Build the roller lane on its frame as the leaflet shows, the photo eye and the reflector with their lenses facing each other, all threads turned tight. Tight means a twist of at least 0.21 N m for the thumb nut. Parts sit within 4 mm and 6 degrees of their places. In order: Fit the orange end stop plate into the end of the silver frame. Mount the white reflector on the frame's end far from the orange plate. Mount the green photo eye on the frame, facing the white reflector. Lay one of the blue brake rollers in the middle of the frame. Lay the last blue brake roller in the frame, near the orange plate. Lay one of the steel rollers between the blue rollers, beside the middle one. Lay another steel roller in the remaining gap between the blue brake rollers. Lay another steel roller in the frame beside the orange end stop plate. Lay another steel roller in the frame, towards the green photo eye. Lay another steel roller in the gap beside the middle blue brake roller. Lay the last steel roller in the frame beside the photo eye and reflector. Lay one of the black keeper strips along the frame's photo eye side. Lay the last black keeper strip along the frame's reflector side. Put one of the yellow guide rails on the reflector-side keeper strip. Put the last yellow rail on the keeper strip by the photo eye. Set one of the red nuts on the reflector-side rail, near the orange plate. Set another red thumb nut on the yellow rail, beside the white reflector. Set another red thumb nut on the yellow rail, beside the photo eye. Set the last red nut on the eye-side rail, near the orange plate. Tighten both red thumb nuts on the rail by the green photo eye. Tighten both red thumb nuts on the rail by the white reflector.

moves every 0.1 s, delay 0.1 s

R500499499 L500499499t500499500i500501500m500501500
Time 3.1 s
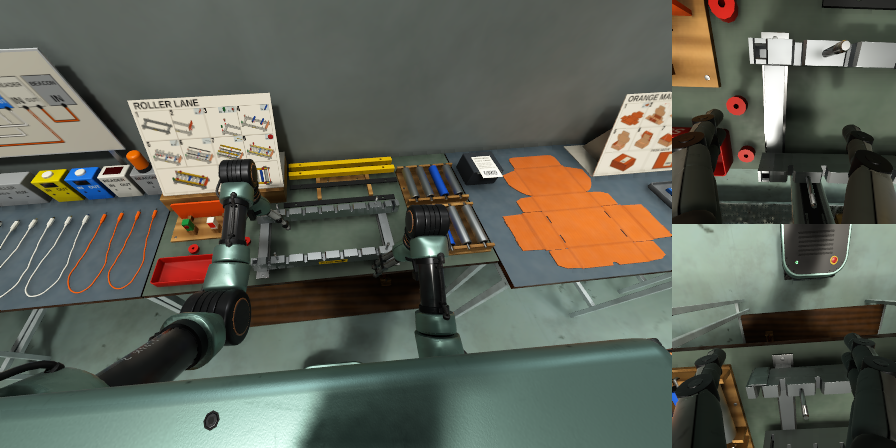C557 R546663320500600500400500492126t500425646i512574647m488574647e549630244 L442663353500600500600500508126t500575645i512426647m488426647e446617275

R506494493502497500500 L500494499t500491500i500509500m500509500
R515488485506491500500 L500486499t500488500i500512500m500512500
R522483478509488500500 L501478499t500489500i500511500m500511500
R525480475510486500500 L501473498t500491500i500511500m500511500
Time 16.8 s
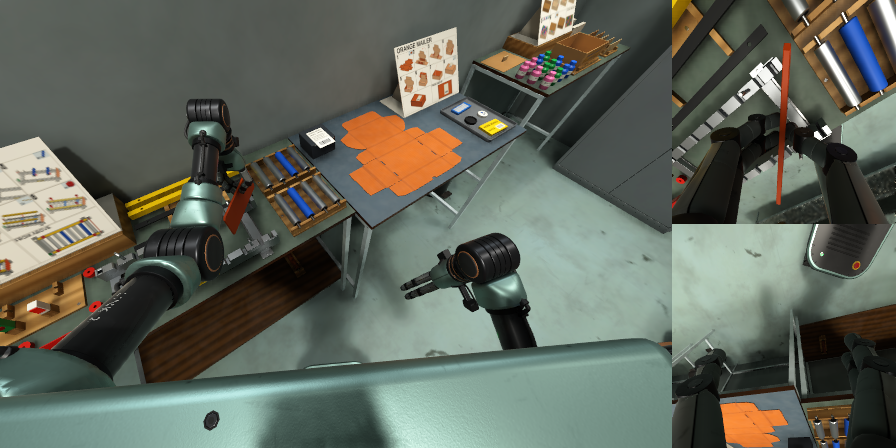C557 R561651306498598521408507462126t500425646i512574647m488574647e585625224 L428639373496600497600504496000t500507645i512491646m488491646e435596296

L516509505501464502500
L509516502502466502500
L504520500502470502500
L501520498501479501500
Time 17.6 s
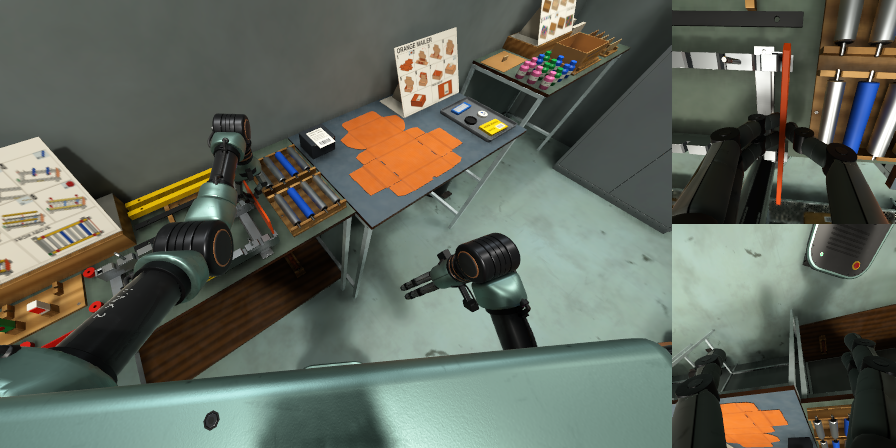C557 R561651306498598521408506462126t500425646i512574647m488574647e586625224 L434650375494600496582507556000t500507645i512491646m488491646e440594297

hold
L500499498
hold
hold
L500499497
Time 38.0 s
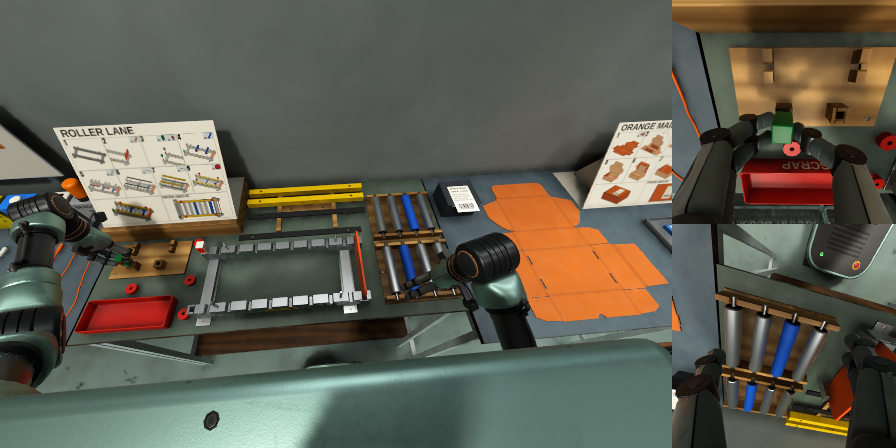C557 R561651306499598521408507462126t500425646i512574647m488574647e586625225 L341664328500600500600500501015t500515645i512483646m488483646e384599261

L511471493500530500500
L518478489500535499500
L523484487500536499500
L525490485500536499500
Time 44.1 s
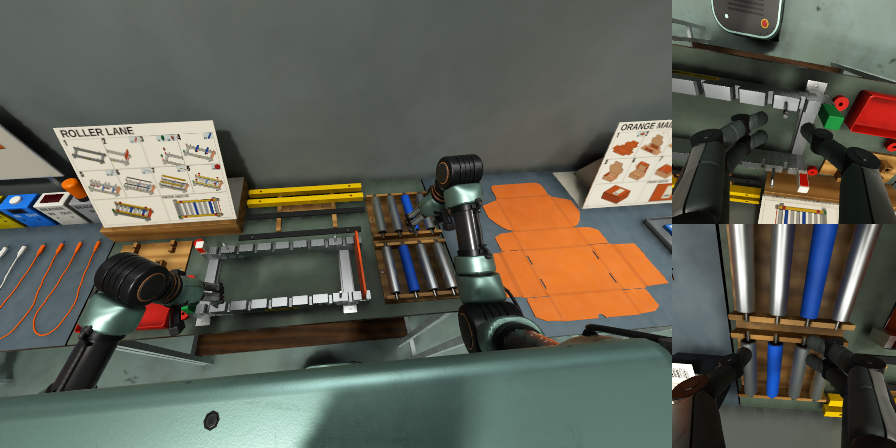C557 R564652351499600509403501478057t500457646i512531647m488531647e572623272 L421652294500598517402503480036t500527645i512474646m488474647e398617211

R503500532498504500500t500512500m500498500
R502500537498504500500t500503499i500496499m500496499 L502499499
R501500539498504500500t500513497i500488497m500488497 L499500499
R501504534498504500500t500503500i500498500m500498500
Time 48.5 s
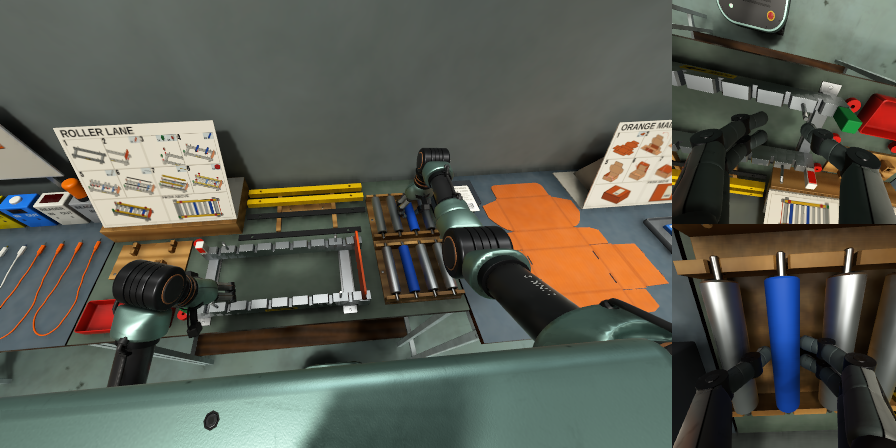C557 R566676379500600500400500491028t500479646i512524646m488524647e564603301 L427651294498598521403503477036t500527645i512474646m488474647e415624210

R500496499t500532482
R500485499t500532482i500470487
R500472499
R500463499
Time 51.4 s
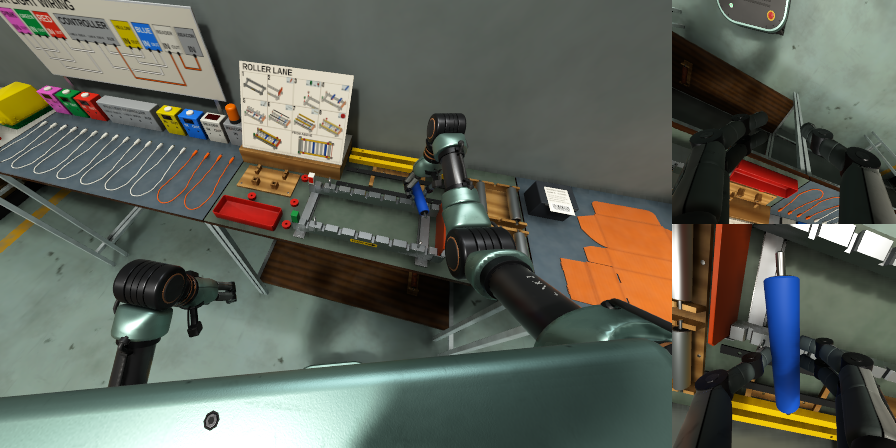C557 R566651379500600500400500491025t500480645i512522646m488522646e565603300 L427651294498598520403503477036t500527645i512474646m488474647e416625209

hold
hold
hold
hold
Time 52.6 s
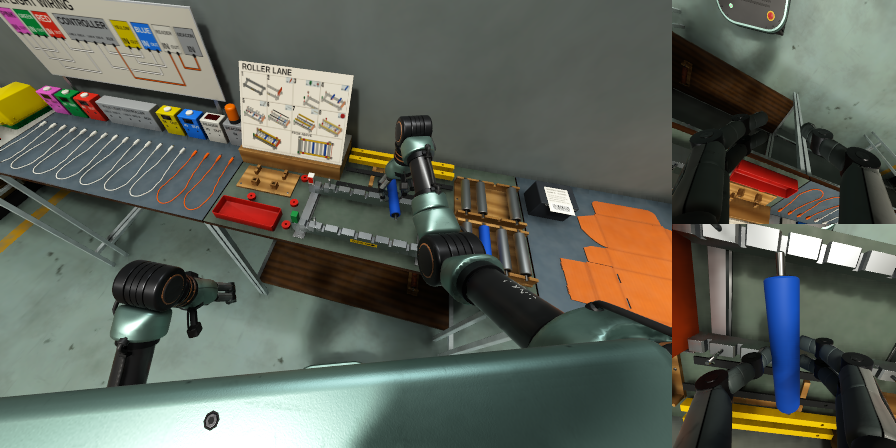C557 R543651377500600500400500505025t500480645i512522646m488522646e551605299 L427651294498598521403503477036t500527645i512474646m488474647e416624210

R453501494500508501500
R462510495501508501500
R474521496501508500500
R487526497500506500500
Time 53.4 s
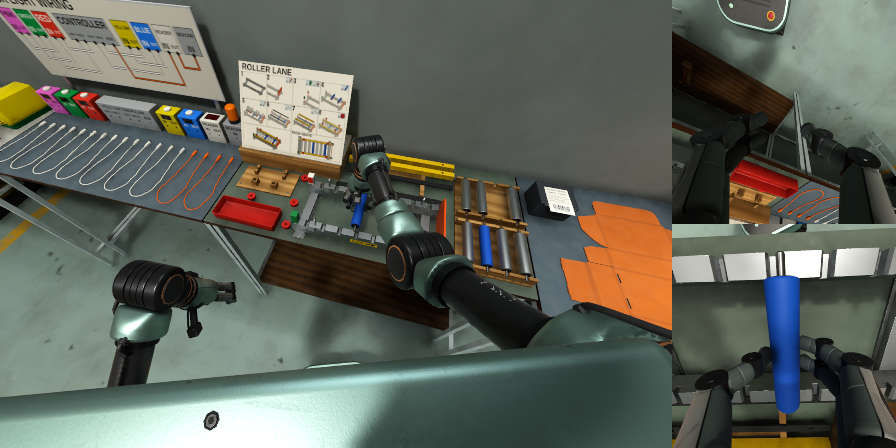C557 R520664374500600500403501524025t500480645i512522646m488522646e538603297 L427651294498598520403503477036t500527645i512474646m488474647e416624209

hold
hold
hold
hold
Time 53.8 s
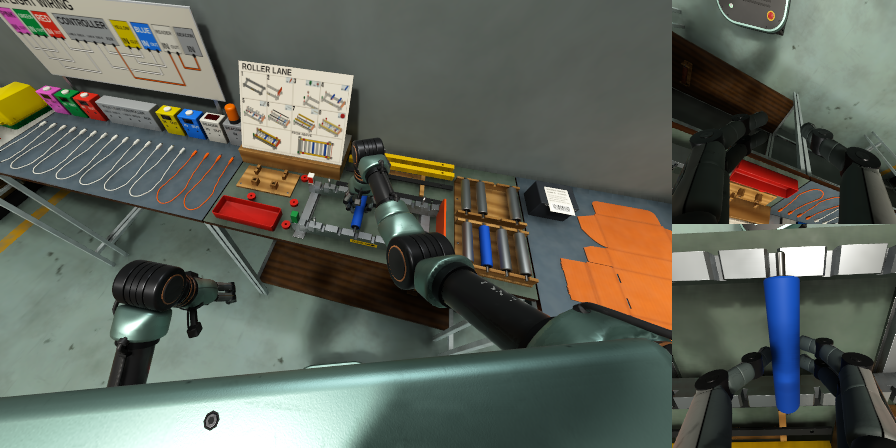C557 R520665375500600500403500524025t500480645i512522646m488522646e538603297 L427651294498598520403503477036t500527645i512474646m488474647e416624209

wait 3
R503498498500501501500
R505499498499501501500
R506500498499501500500
R505500498
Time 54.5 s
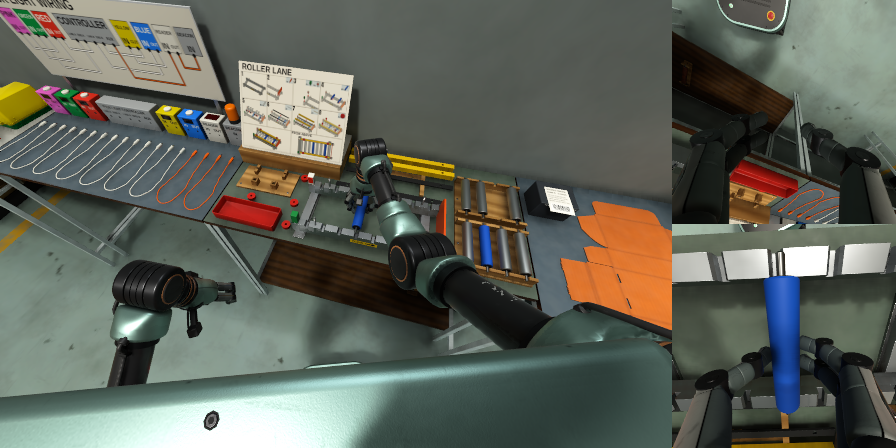C557 R521666374500600499403500525025t500480645i512522646m488522646e539604297 L427651294498598520403503477036t500527645i512474646m488474647e416624209

R503502498
R502504498
R501505498
R501507498
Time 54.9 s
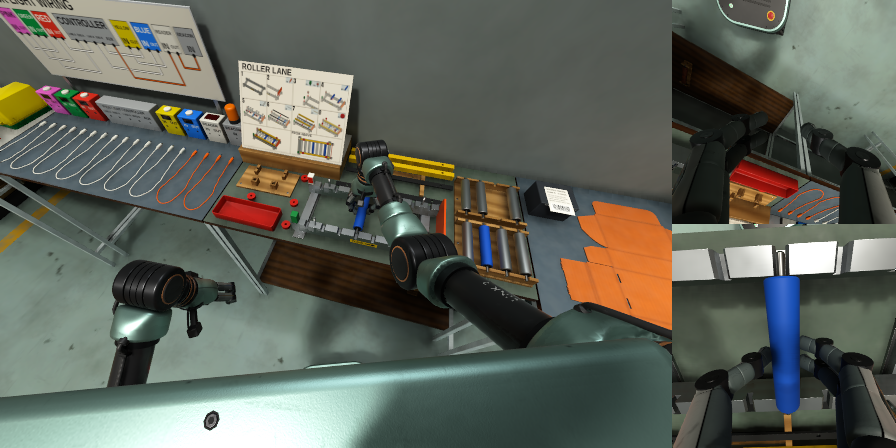C557 R522667374500600499403500525025t500480645i512522646m488522646e539604297 L427651294498598520403503477036t500527645i512474646m488474647e416624209

R500508499500501501500
R501508499
R501505499500500500500
hold
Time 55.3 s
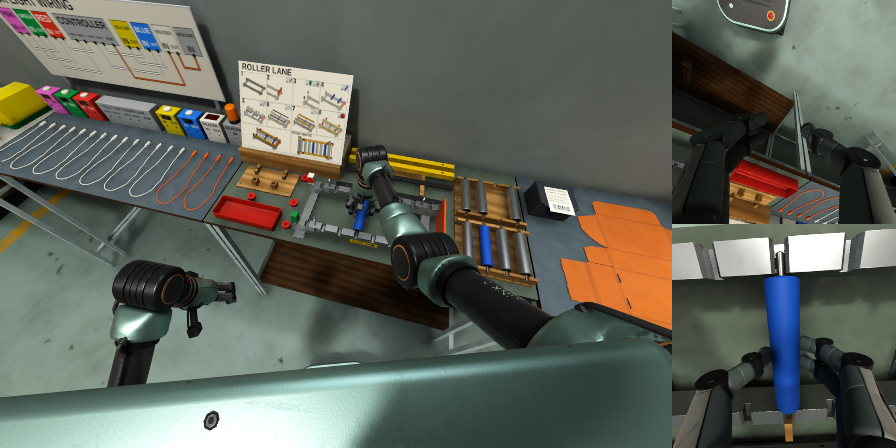C557 R522671374499600499403499526025t500480645i512522646m488522646e540604297 L427651294498598520403503477036t500527645i512474646m488474647e416624209

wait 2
R501499499t500524489i500477492m500477492
R501498499t500509497i500492498m500492498
Rt500499500i500501500m500501500
Rt500498500i500502500m500502500
Rt500497500i500503500m500503500
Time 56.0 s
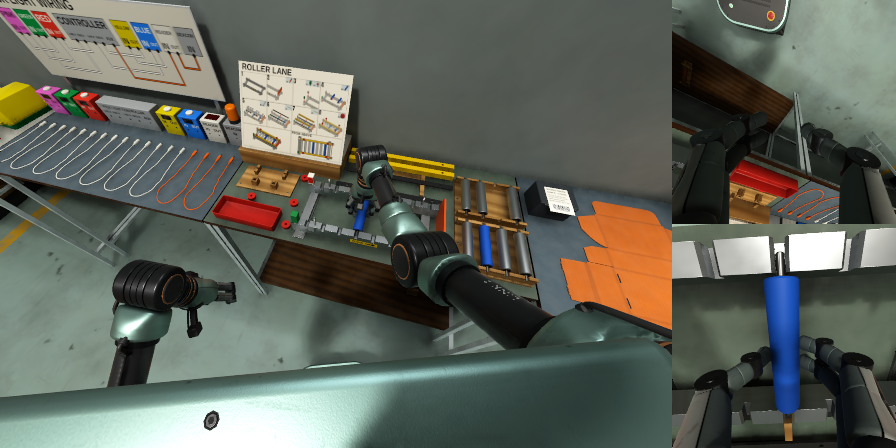C557 R522671374499600499403500525027t500479645i512523647m488523647e540603297 L427651294498598520403503477036t500527645i512474646m488474647e416625210

R501495498t500497500i500503500m500503500
R501480498i500503500m500503500
R504466498t500498500i500501500m500501500
R518461494t500498500
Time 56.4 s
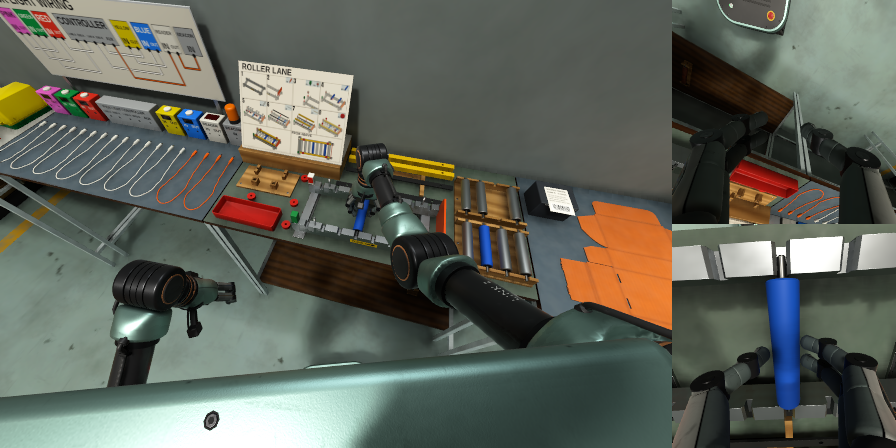C557 R522668374499600499403500525034t500475645i512527647m488526647e540604297 L427651294498598520403503477036t500527645i512474646m488474647e416624209

R534466489500500500500t500498501
R547476486
R552489484t500498501
R555497483t500499500
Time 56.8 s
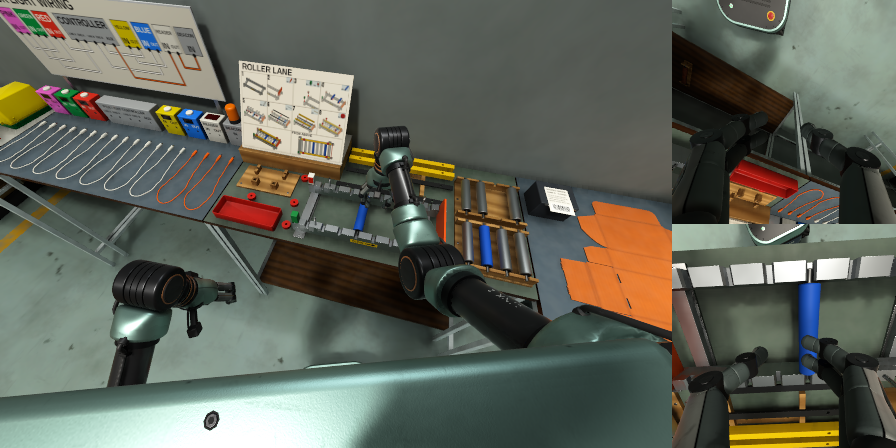C557 R535654371499600500403499526037t500473646i512527647m488527647e546609293 L427651294498598520403503477036t500527645i512474646m488474647e416624210

R555499484
R554499484
R555499484
R554499484
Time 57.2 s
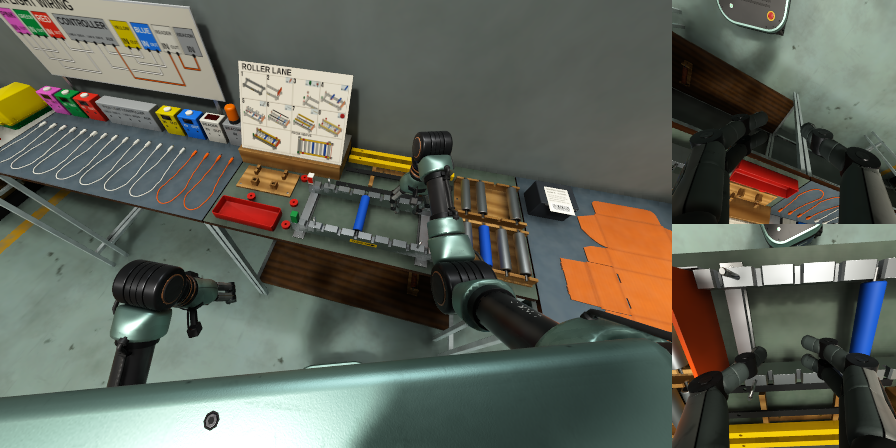C557 R558653364499600499403499525038t500472646i512527647m488527647e562615288 L427651294498598520403503477036t500527645i512474646m488474647e415624210

R554500484
R555500483
R554499484501500500500
R554499484
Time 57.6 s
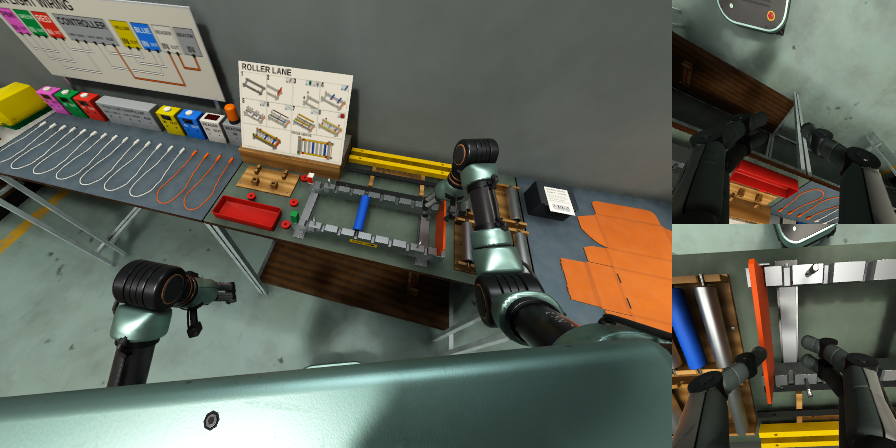C557 R581653358499600499403499525038t500472646i512527647m488527647e582615281 L427651294498598520403503477036t500527645i512474646m488474647e415624210

R553499484
R554499483
R554500483
R549507485
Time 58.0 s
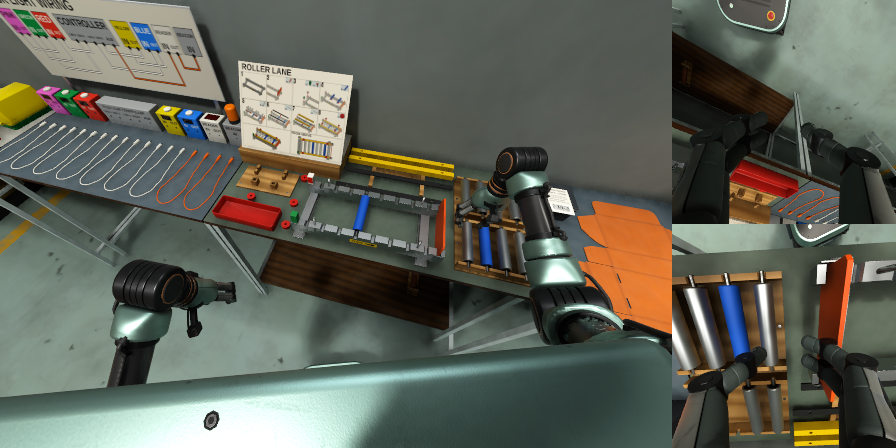C557 R604653351499600500403499525038t500472646i512527647m488527647e602610273 L427651294498598521403503477036t500527645i512474646m488474647e415624210

R544516486
R527525491
R512529496
R502523498
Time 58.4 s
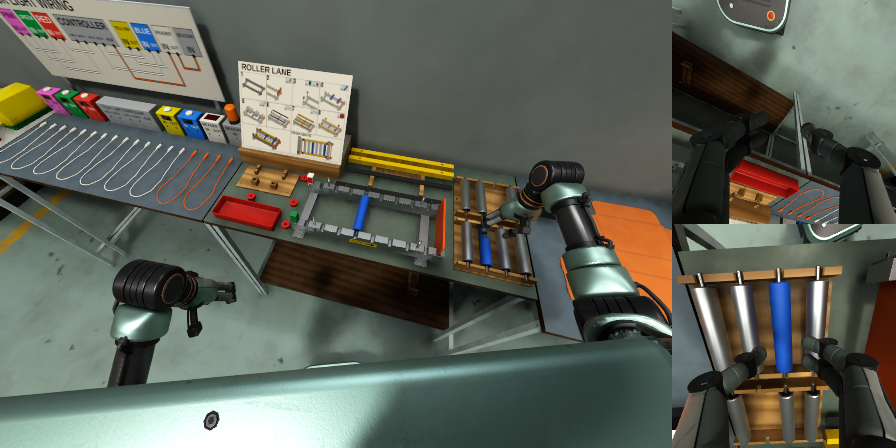C557 R621660346499600500403499525038t500472646i512527647m488527647e611604268 L426651294498598521403503477036t500527645i512474646m488474647e415625210

R499514499
R499505499
hold
hold
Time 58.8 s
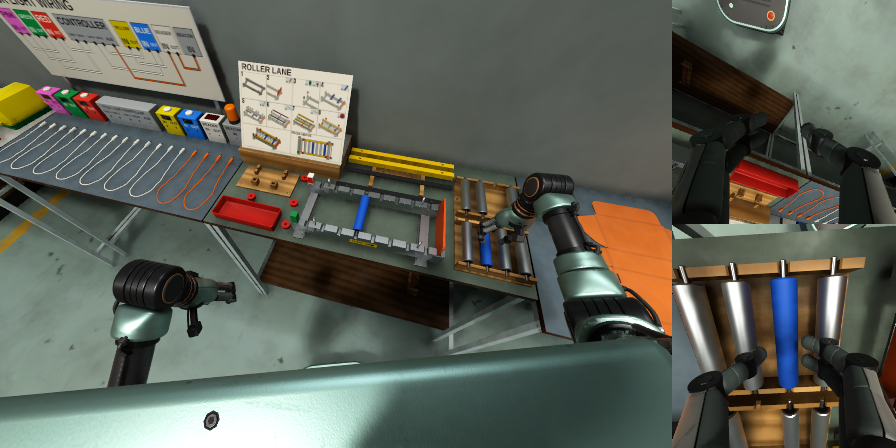C557 R623668346499600500403499525038t500472646i512527647m488527647e609606267 L427651294498598520403503477036t500527645i512474646m488474647e415625210

hold
hold
R498499500
hold
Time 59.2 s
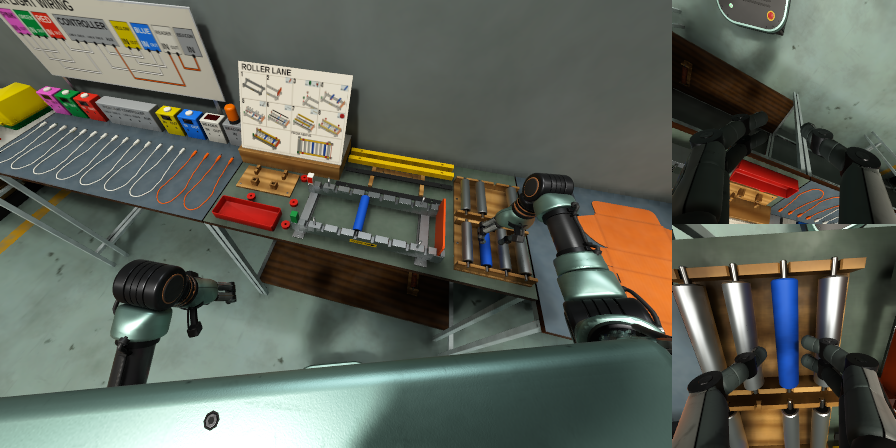C557 R622668346499600500403499525038t500472646i512527647m488527647e609606268 L427651294498598520403503477036t500527645i512474646m488474647e415625210

R499498499
hold
hold
hold
hold
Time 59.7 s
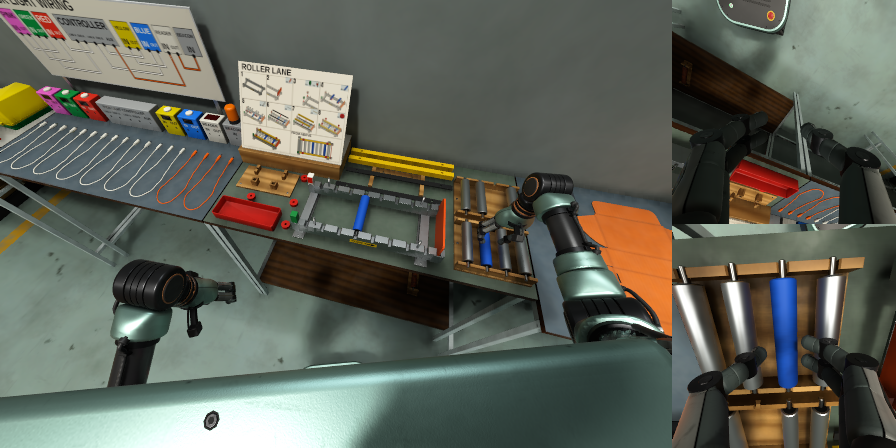C557 R622667346499600500403499525038t500472646i512527647m488527647e609607268 L427651294498598520403503477036t500527645i512474646m488474647e415625210

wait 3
R498508498500500499500
R497516497
R498519497
R499517498
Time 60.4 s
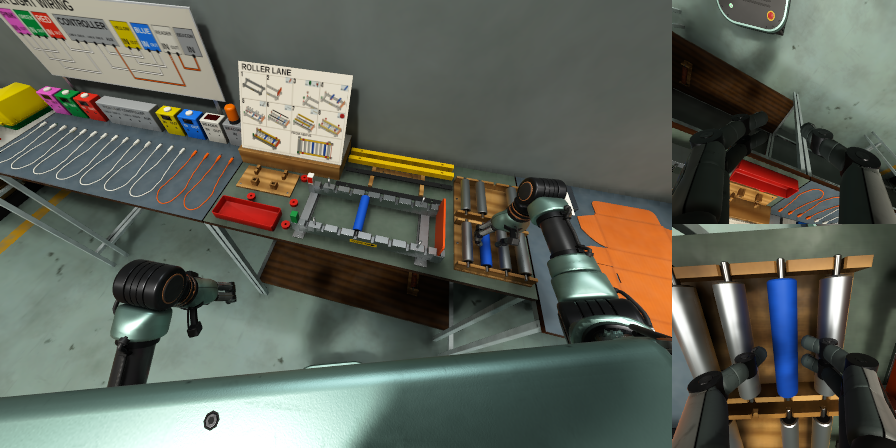C557 R622672346500600500403500525038t500472646i512527647m488527647e607608268 L427651294498598520403503477036t500527645i512474646m488474647e415625210

R499510499
hold
R499500499i500501500m500501500
hold
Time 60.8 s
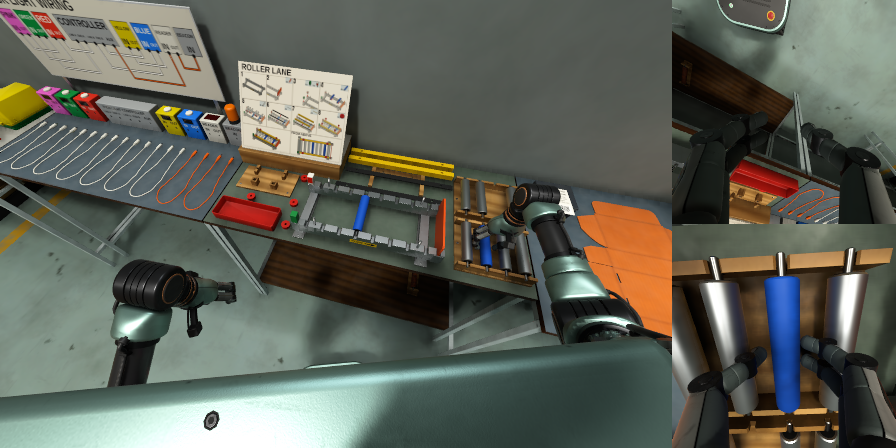C557 R622676346500600500403500525037t500472646i512526647m488526647e606609268 L427651294498598521403503477036t500527645i512474646m488474647e415625210

hold
Rt500504500i500496500m500496500
Rt500505500i500495500m500495500
Rt500505500i500495500m500495500
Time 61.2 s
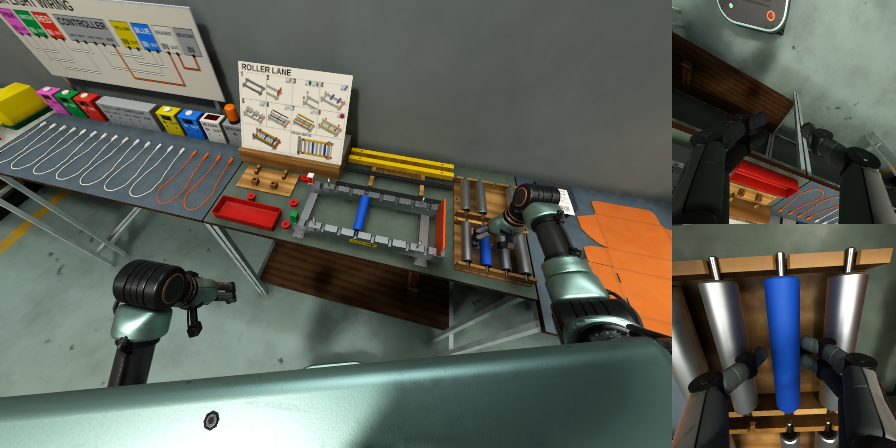C557 R622676346500600500403500525034t500474646i512525647m488525647e606609268 L427651294498598520403503477036t500527645i512474646m488474647e415625210

Rt500505500i500500499m500500499
Rt500501500i500499500m500499500
Rt500514495i500489497m500489497
Rt500526488i500478493m500478493
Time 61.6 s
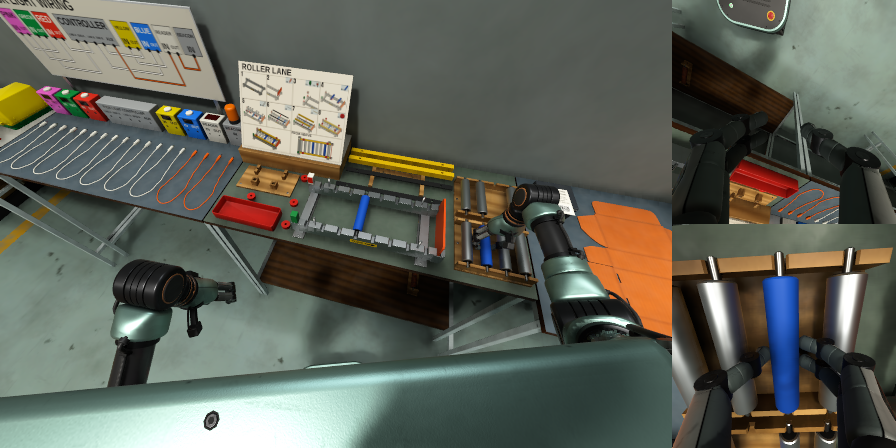C557 R622676345500600500403500525029t500477646i512523647m488523647e606609268 L427651294498598521403503477036t500527645i512474646m488474647e415625210

Rt500534481i500471488m500471488
R500495499t500533482
R500480499i500472488m500472488
R498464500
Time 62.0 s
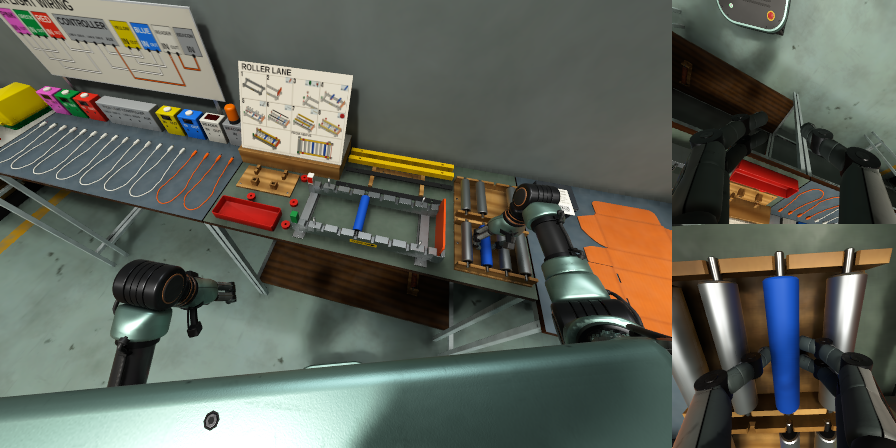C557 R621675345500600500403500525025t500480645i512522646m488522646e606609268 L427651294498598520403503477036t500527645i512474646m488474647e415625210

R489454502
R478453505
R464460509
R455472513500499500500
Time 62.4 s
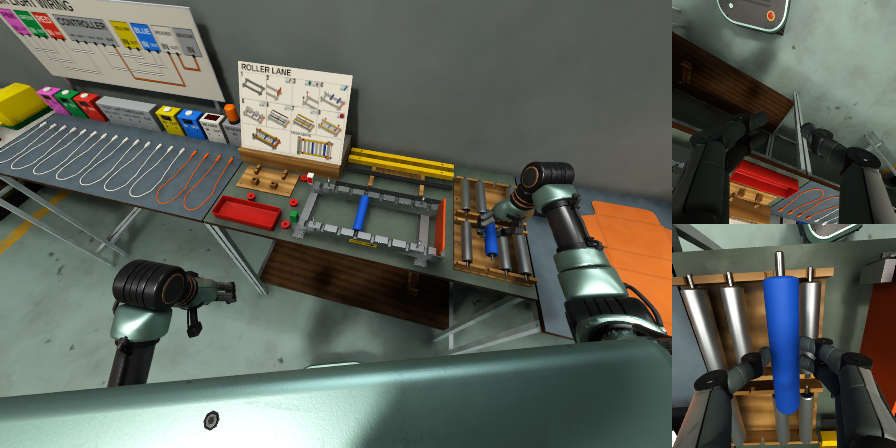C557 R616657347500600500403500525025t500480645i512522646m488522646e609606268 L426651294498598521403503477036t500527645i512474646m488474647e415625210

R448482515
R447489515500500500500
R447495514
R446497514
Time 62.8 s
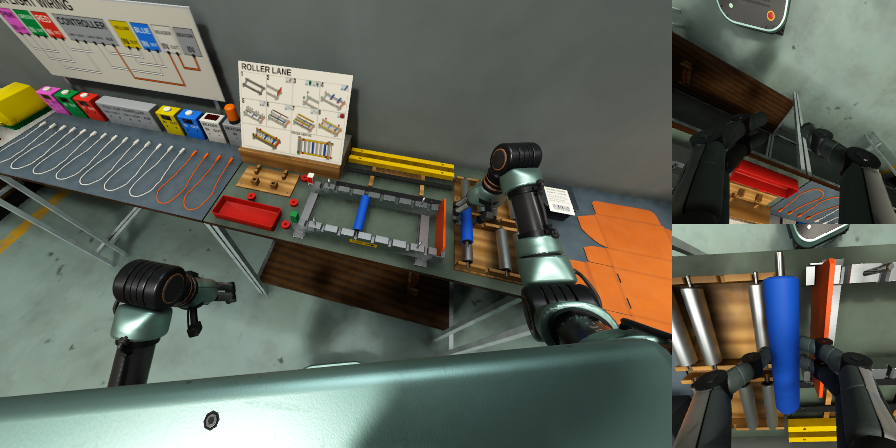C557 R594651354500600500403500525025t500480645i512522646m488522646e597612275 L427651294498598520403503477036t500527645i512474646m488474647e415625210

R447498514
R448500514
R450508514
R456516512
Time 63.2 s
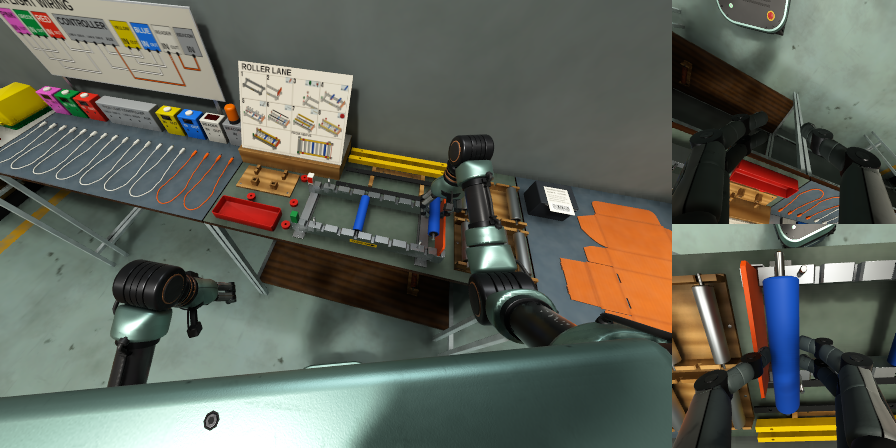C557 R572652360500600500403500525025t500480645i512522646m488522646e577616283 L427651294498598520403503477036t500527645i512474646m488474647e415625210

R473524507
R488529502
R498524499
R501513498
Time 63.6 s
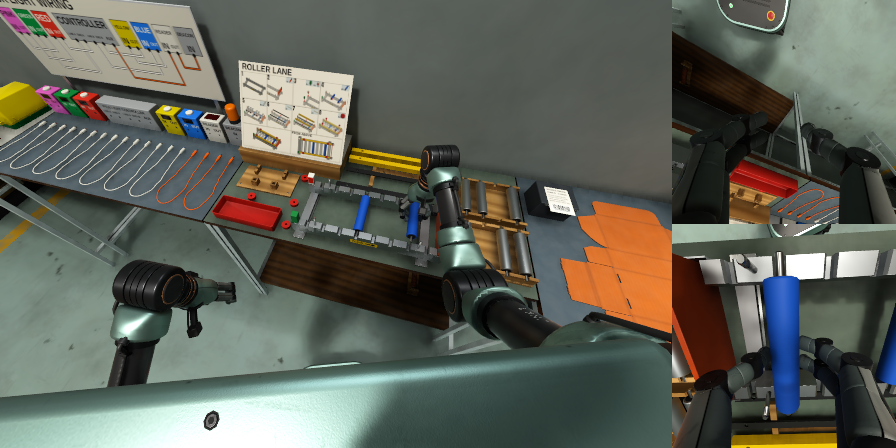C557 R562663363501600500403501525025t500480645i512522646m488522646e566617285 L427651294498598520403503477036t500527645i512474646m488474647e416624209

R501504499
R500500499
hold
hold
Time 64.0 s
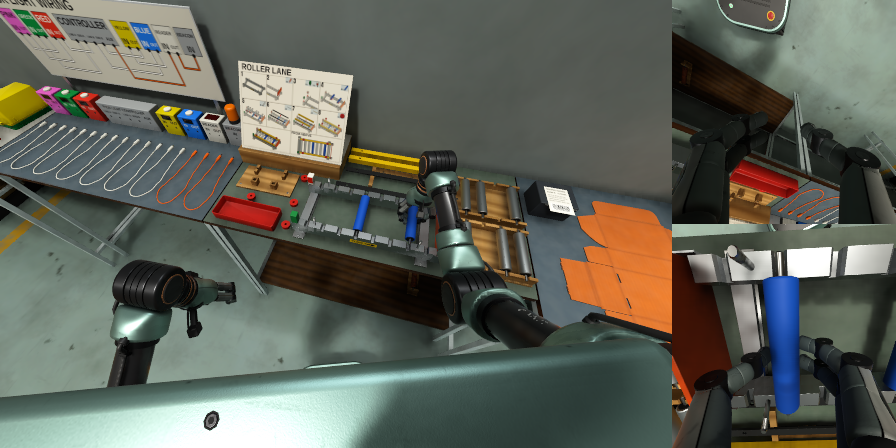C557 R562665363500600500403500525025t500480645i512522646m488522646e565617284 L427651294498598520403503477036t500527645i512474646m488474647e415624210

hold
hold
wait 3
R501500499
R502503500499501501500
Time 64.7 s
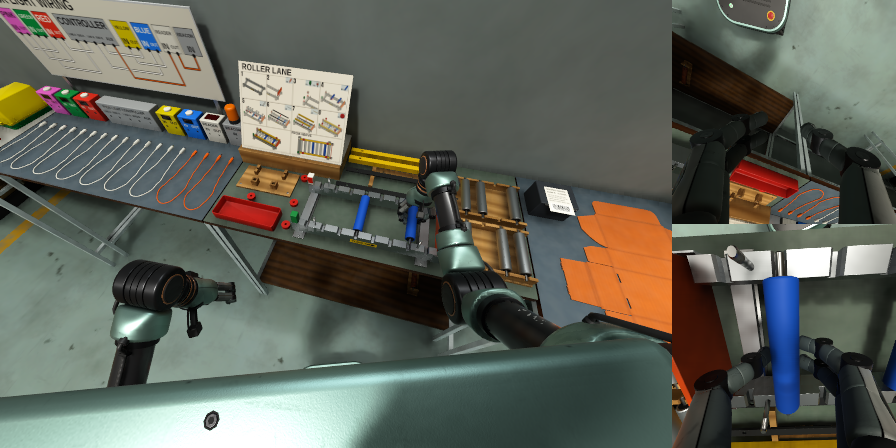C557 R562665363500600500403500525025t500480645i512522646m488522646e565617284 L427651294498598520403503477036t500527645i512474646m488474647e415625210

R502504499
R501505499
R500506499
R499507499
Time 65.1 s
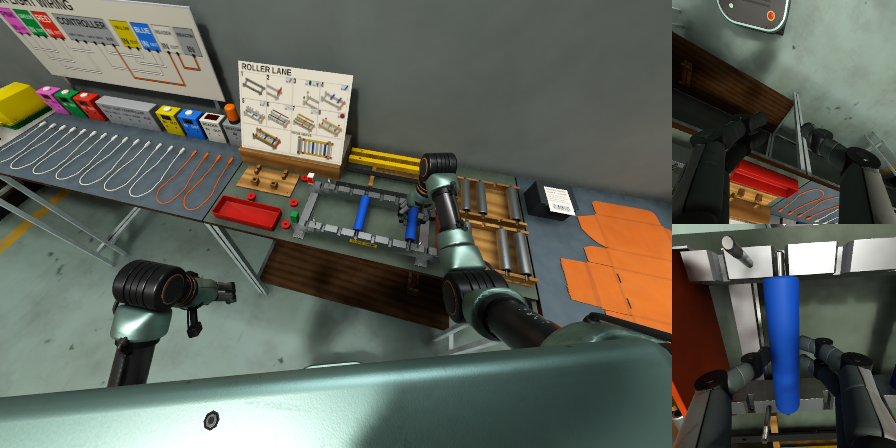C557 R563668363499600499403500526025t500480645i512522646m488522646e565617284 L427651294498598520403503477036t500527645i512474646m488474647e415624209

R500508499
R500508499
R500505498
hold
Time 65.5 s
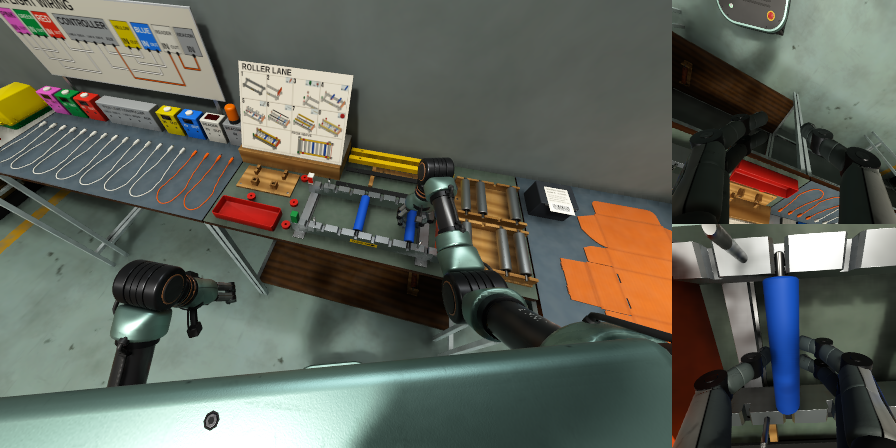C557 R563671363499600499403500526025t500480644i512522646m488522646e565617284 L427651294498598520403503477036t500527645i512474646m488474647e415625210

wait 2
R500500499t500524489i500478491m500478491
R500498499t500509497i500492498m500492498
Rt500499500i500501500m500501500
R500499499t500498500i500502500m500502500
Rt500498500i500503500m500503500
R500496499t500497500i500503500m500503500
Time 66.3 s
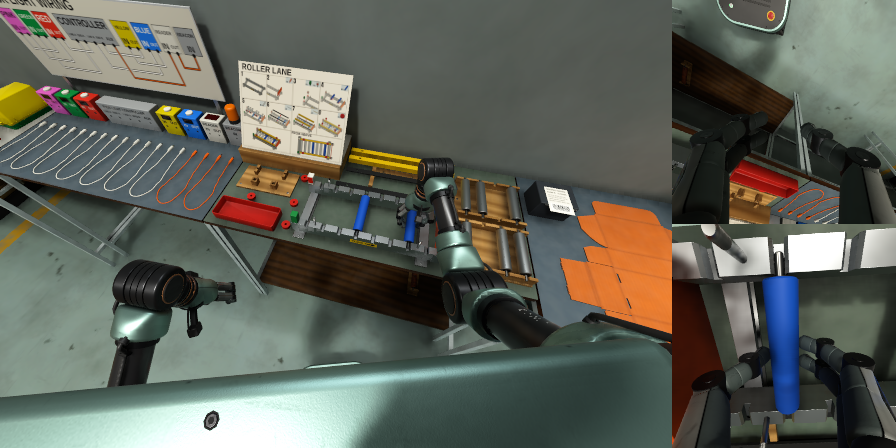C557 R563671363499600499403500526030t500477645i512524647m488524647e565617284 L427651294498598520403503477036t500527645i512474646m488474647e415625210

R500481499i500503500m500503500
R503465499
R513458495t500498500
R526462490
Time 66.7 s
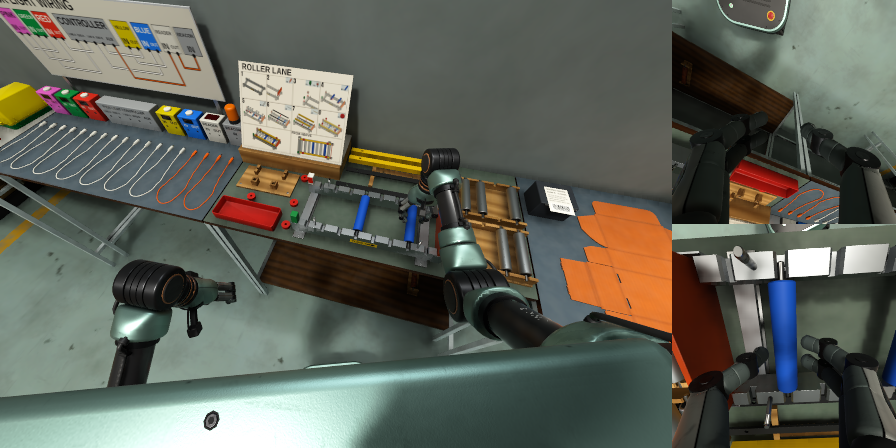C557 R563662363499600500403499526035t500474645i512527647m488527647e566617285 L427651294498598520403503477036t500527645i512474646m488474647e416625210

R540477486500500500500t500498500
R550491484
R555498483
R555499483500500500500
